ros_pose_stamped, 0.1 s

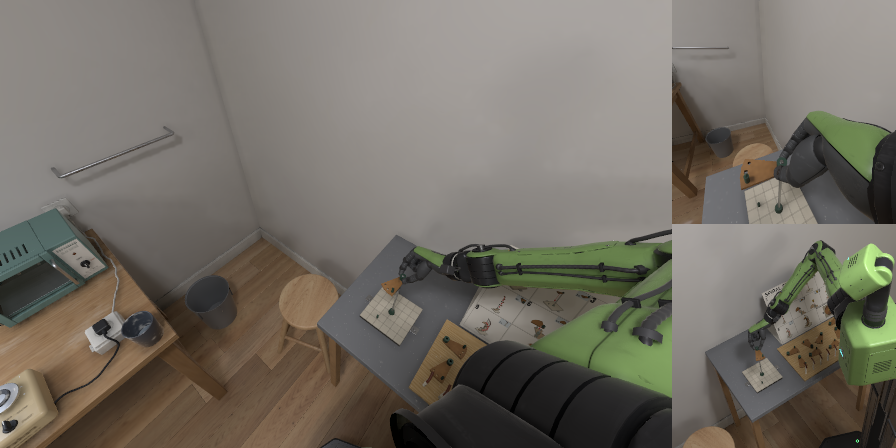R 392 -398 224, 15 47 -87, 95 -32 -1, 2, tips 15 36 124, 15 61 125, 7 45 62, -10 43 56. Base. Head -29 46. Camera 121 -38 851, 61 -33 -72, -48 -88 0
pose: {position: {x: 0.3919, y: -0.3975, z: 0.2242}, orientation: {x: -0.786, y: -0.562, z: -0.207, w: 0.152}}
gripper: {position: 0.0020}
thumb: {thumb_x: 0.0150, thumb_y: 0.0358, thumb_z: 0.1244}
index: {index_x: 0.0155, index_y: 0.0609, index_z: 0.1251}
middle: {middle_x: 0.0068, middle_y: 0.0448, middle_z: 0.0624}
ring: {ring_x: -0.0101, ring_y: 0.0429, ring_z: 0.0556}
base: {forward: 0.0000, left: 0.0000, turn_left: 0.000}
head: {pan: -0.499, tilt: 0.801}

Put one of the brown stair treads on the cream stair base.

pose: {position: {x: 0.3914, y: -0.3984, z: 0.1948}, orientation: {x: -0.787, y: -0.561, z: -0.208, w: 0.150}}
gripper: {position: 0.0000}
thumb: {thumb_x: 0.0157, thumb_y: 0.0448, thumb_z: 0.1219}
index: {index_x: 0.0164, index_y: 0.0513, index_z: 0.1221}
middle: {middle_x: 0.0067, middle_y: 0.0443, middle_z: 0.0631}
ring: {ring_x: -0.0100, ring_y: 0.0426, ring_z: 0.0559}
